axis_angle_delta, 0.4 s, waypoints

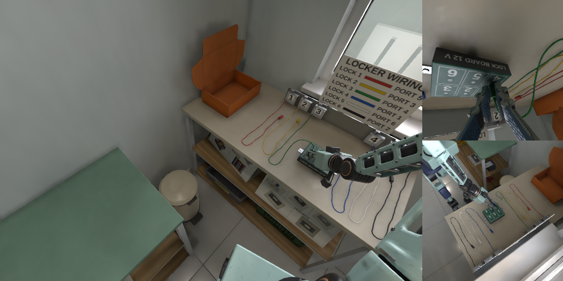R 618 13 841, 64 29 -71, -41 91 0, 13. Base. Camera -16 171 1540, 55 29 -78, 47 -88 0

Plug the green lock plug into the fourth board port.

position: -0.2 0.0 -1.2; rotation: -0.29 0.95 -0.07 1.3; gripper: 0.0
base: 0.0 0.0 0.0
